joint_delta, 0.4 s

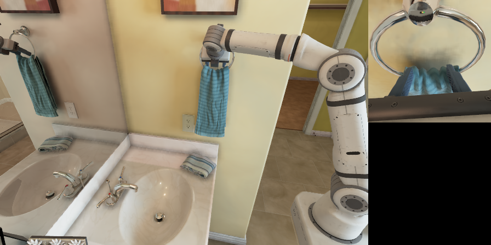R joints 21 18 71 -52 74 76, 554 -368 1465, 1 -82 -58, -100 -2 0, 61. Torso joints 604. Camera 498 548 1694, 18 -84 -51, -98 -21 0

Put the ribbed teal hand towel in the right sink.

R521513506499474504500
